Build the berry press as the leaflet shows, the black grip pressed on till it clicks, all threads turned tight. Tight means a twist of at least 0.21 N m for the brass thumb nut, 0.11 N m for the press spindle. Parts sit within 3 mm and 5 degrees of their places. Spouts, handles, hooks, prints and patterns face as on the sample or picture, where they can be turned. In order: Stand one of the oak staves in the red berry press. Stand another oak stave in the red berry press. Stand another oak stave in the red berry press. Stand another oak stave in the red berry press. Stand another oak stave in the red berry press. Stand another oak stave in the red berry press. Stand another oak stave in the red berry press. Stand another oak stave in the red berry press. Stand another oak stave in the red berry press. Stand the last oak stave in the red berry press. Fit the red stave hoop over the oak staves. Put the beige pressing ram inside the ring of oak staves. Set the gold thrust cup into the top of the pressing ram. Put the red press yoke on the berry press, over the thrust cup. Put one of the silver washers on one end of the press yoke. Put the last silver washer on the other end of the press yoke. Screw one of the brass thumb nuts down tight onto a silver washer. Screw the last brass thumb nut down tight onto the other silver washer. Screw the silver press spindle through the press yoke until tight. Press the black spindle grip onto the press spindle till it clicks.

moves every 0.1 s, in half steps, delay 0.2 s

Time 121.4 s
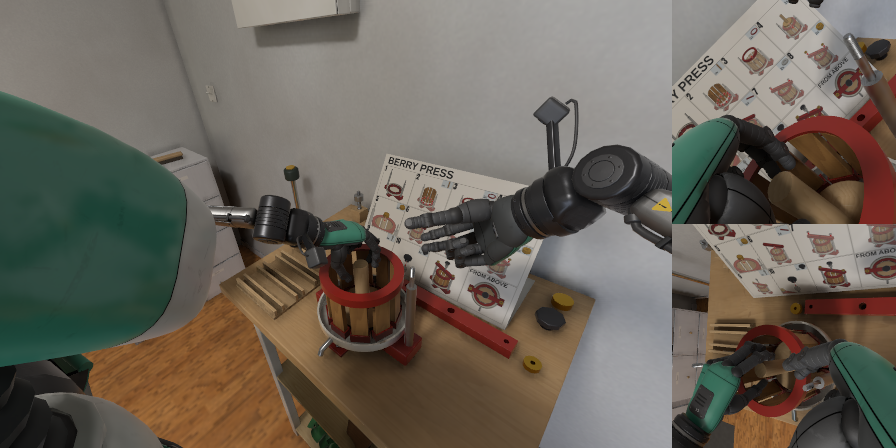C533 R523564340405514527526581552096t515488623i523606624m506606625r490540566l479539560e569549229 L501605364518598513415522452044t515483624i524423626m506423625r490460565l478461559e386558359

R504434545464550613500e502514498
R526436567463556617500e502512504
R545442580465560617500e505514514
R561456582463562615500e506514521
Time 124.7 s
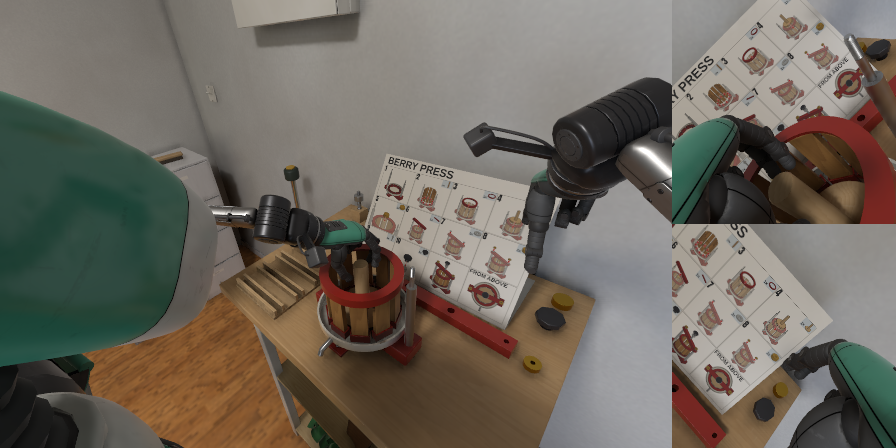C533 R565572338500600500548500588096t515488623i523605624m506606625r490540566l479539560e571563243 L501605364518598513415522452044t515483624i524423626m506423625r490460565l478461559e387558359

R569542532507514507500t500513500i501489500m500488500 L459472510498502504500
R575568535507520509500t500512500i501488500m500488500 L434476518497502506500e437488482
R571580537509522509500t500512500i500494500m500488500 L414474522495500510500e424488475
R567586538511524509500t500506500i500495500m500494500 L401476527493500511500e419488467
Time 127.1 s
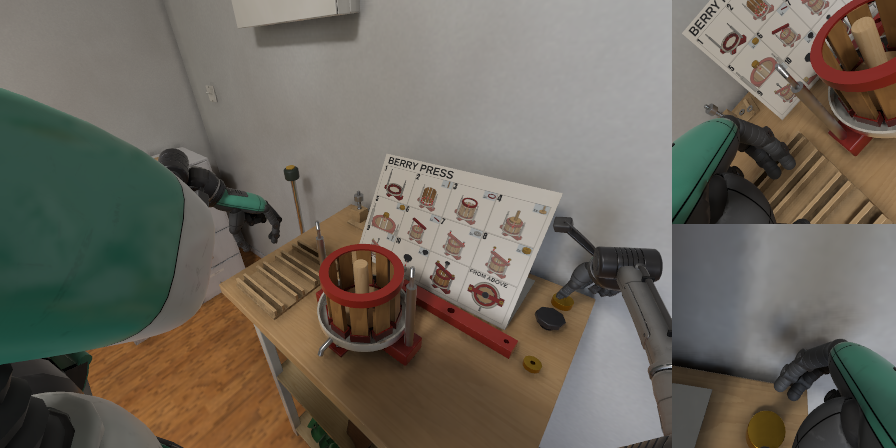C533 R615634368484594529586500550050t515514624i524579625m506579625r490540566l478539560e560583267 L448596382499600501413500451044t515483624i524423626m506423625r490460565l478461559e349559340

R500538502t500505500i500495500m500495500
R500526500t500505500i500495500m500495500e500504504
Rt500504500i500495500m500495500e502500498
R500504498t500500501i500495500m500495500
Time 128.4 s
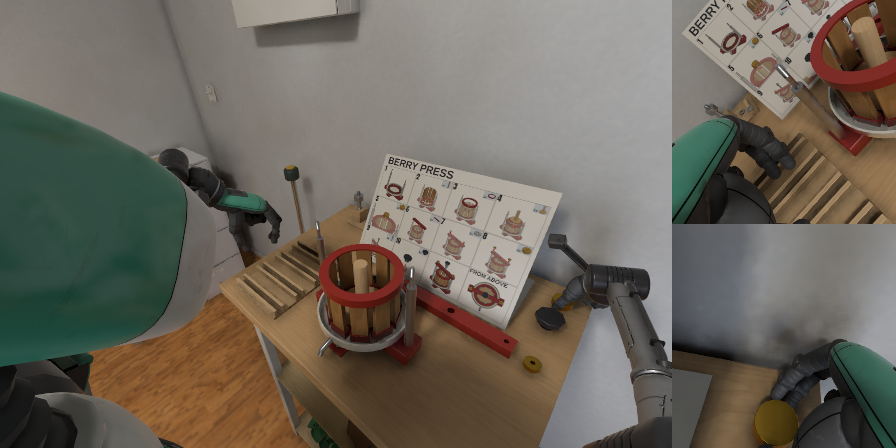C533 R615641368484594530586499550037t515516624i524570626m507568625r490540566l478539560e559585269 L448596382499600501413500451044t515483624i524423626m506423625r490460565l478461559e349559340

Rt501520496i499490497m499491497r500500497l501500497
Rt501521495i499489497m499489496r500500497l501500497
Rt501520496m500489497r500500497
Rr500500497l500500498
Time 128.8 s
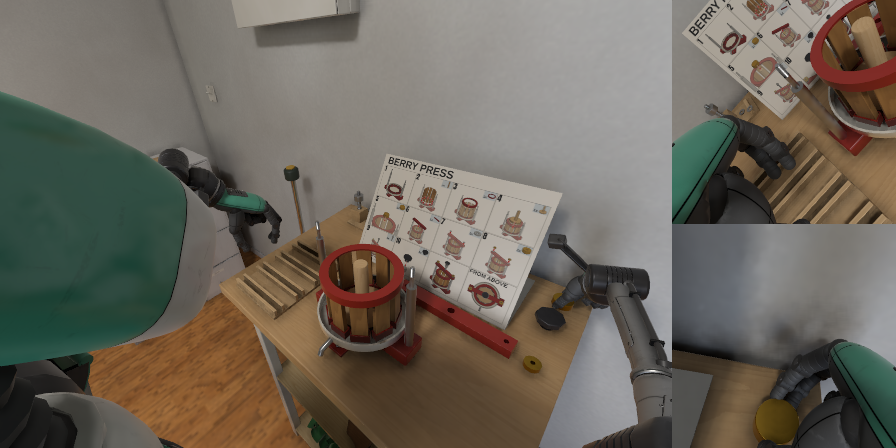C533 R615641368483594530586499550032t516520624i524567625m506568625r490540563l479539557e559585269 L448596382499600501413500451044t515483624i524423626m506423625r490460565l478461559e349559340

Rr500500497l500500498
R498500500
R494482497500498500500t500520495r500501497l500501498
R489458493500494500500
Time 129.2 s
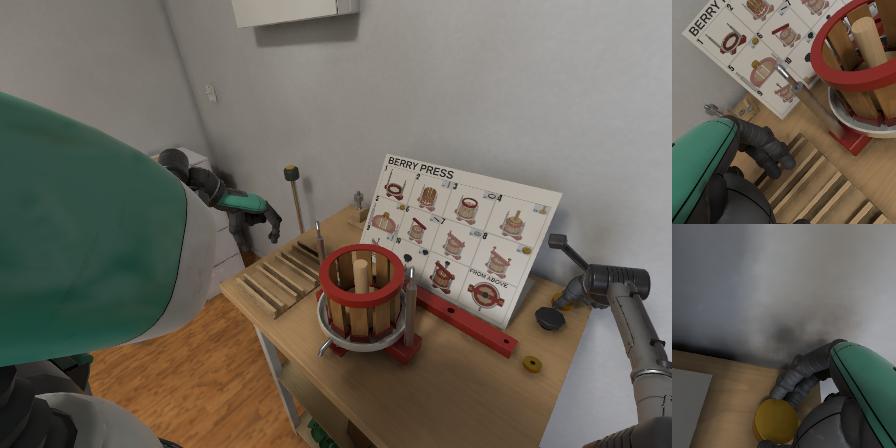C533 R615641368483594529587500550032t516520624i524567625m507567625r490540560l479539554e559585269 L448596382499600501413500451044t515483624i524423626m506423625r490460565l478461559e349559340

R474432478500488500500t500517496i499491498m499491497l500501498
R451418463500482500500t501515497i499492498m499492497r499501498
R434418452500478500500t502518496i498491498m499491497l500501499
R424422451500476500500t502520496m500490497r500501499l500501499
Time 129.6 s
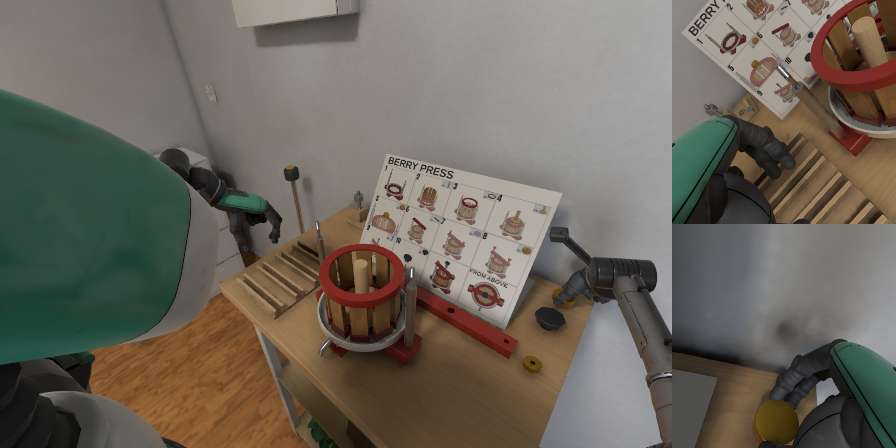C533 R610630364482594528583499556032t514519624i524566625m506567625r490541557l479540552e564583259 L448596382499600501413500451044t515483624i524423626m506423625r490460565l478461559e349559340

R418428452500474502500t502521495i498490497r500502499l500501499e523474424
R414430456500472502500e518468435
R411432464500470502500m500490496e511474449
R406430475500470502500
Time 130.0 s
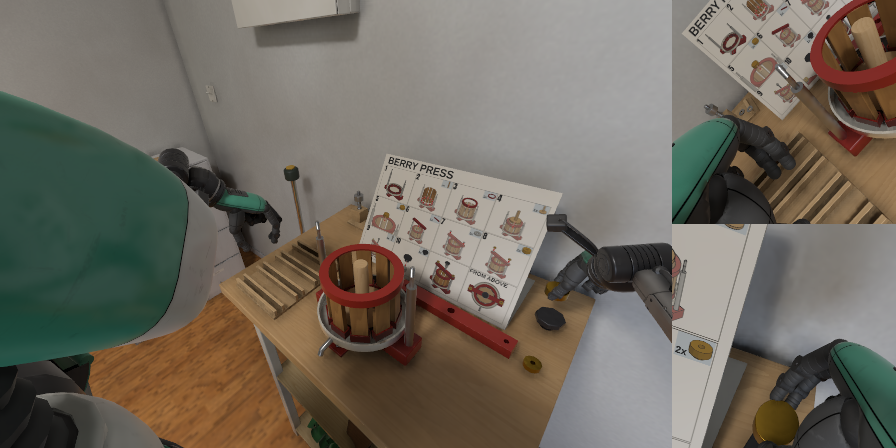C533 R596617356478594525574499568032t515519624i523566625m506567625r490543556l478542551e569579243 L448596382499600501413500451044t515483624i524423626m506423625r490460565l478461559e349559340

R402434493498470502500
R401438511498468500500
R399446531500468502500
R398454539500468502500
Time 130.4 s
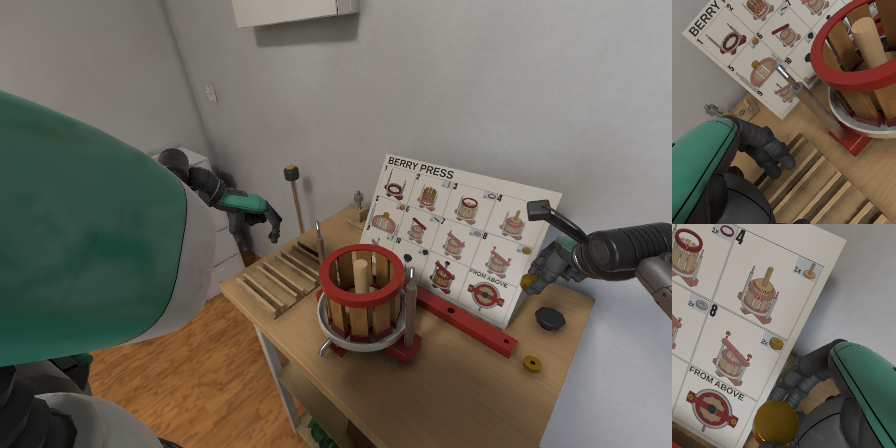C533 R577604352473594520559500581032t515519624i523566625m507567625r490543556l478542551e570576240 L448596382499600501413500451044t515483624i524423626m506423625r490460565l478461559e349559340

R396464543500468502500
R394470541500470500500e489498559
R388478534500470500500e489496553
R385482526500470500500e488496549
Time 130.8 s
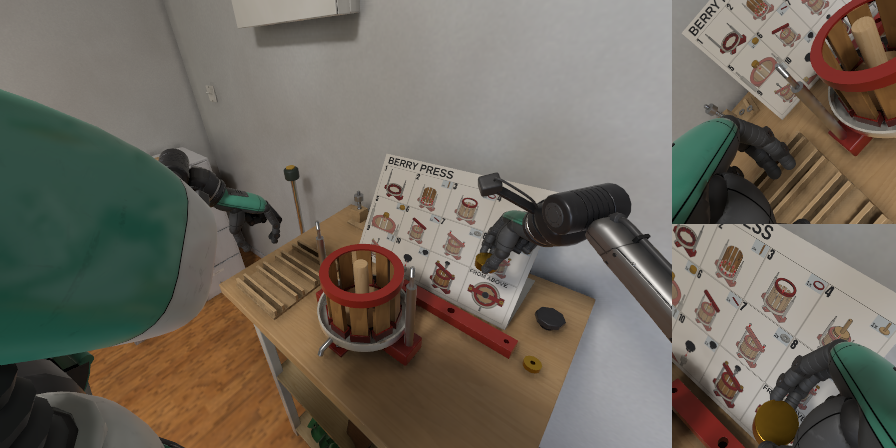C533 R553595361469594512537500593032t515519624i523566625m507567625r490543556l478542551e568576251 L448596382499600501413500451044t515483624i524423626m506423625r490460565l478461559e349559340

R384488516500472500500
R385490510500474500500
R383494504500476500500
R385494502500476502500
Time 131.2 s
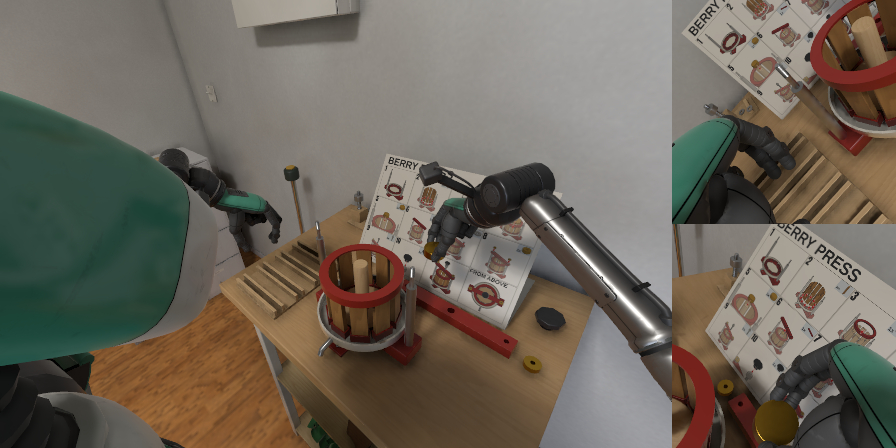C533 R533593364468594506520500598032t515519624i523566625m507567625r490543556l478542551e565576261 L448596382499600501413500451044t515483624i524423626m506423625r490460565l478461559e349559340

R396498499502478502500
R412500498502484502500
R438504496500490500500e488498521
R460504496500492500500
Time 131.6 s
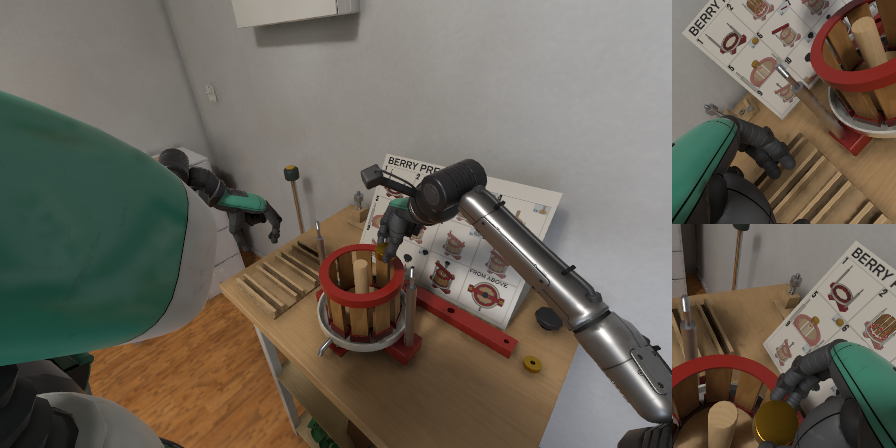C533 R510592365466594502504500600032t515519624i523566625m507567625r490543556l478542551e561577269 L448596382499600501413500451044t515483624i524423626m506423625r490460565l478461559e349559340

R482502498
hold
hold
hold
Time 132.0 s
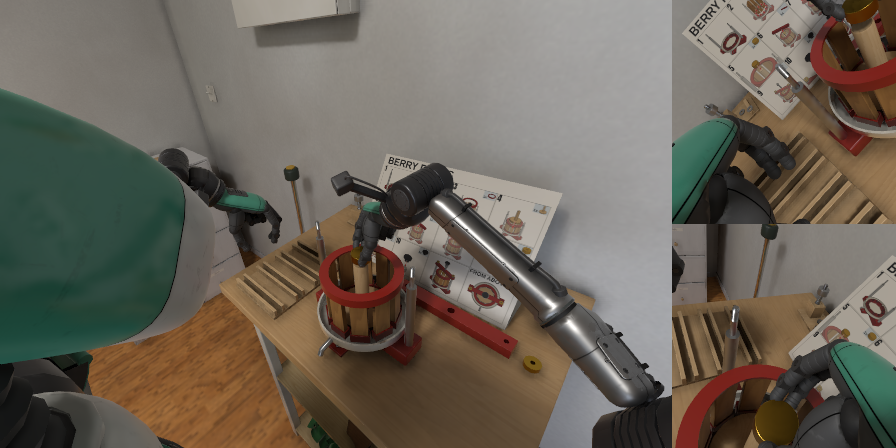C533 R503593364466594500499500600032t515519624i523566625m507567625r490543556l478542551e560577270 L448596382499600501413500451044t515483624i524423626m506423625r490460565l478461559e349559340

R500498498
R500500500
R500506502498500502500
R500510504496500504500
R500510504496500504500
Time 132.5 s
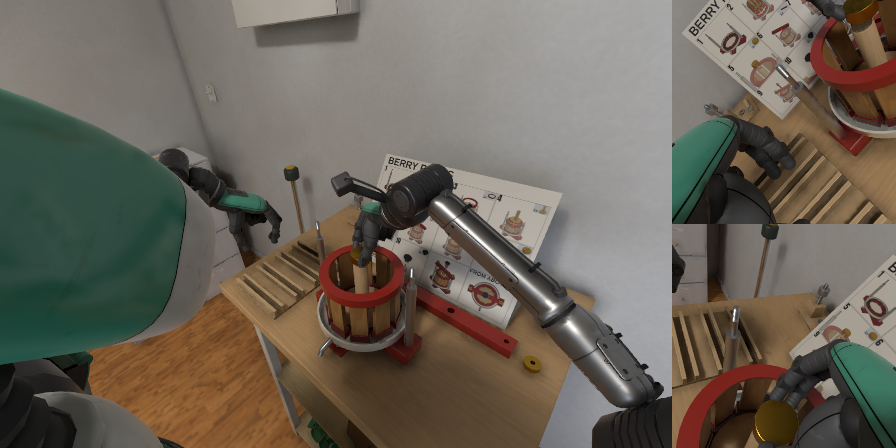C533 R503594364466594500499500600032t515519624i523566625m507567625r490543556l478542551e560577271 L448596382499600501413500451044t515483624i524423626m506423625r490460565l478461559e349559340

R500510504496500504500
R498510502
R498510502
R500510500
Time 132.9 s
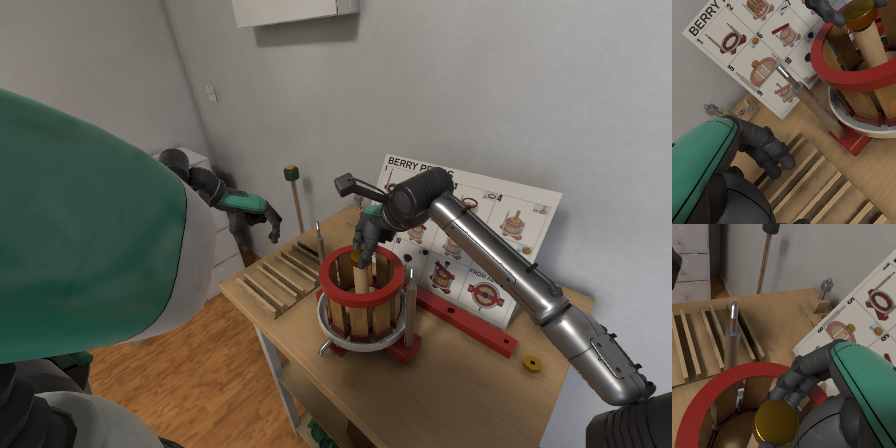C533 R503596365463593497499503600032t515519624i523566625m507567625r490543556l478542551e559578271 L448596382499600501413500451044t515483624i524423626m506423625r490460565l478461559e349559340

R500512500t502516497i499493499m499492498
R500512498t500506499i500498499m500497499
R500510498t500499500i500501500m500501500
R500506500t500499500
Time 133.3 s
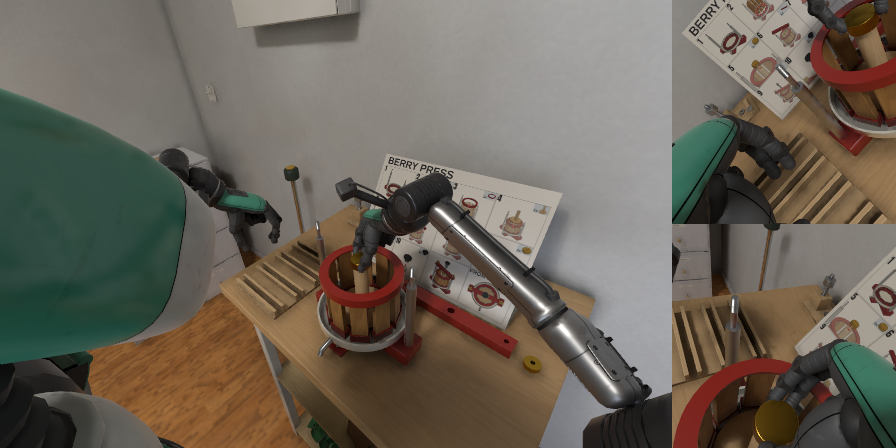C533 R503598365464593497499503600033t515519624i523567626m506567625r490543556l478542551e559579271 L448596382499600501413500451044t515483624i524423626m506423625r490460565l478461559e349559340

Rt500498500i500501500m500502500
Rt500498500i500502500m500502500
Rt500495500i500507500m500507500r500499501l500499501
Rt500495500i500510500m500510500r500499502
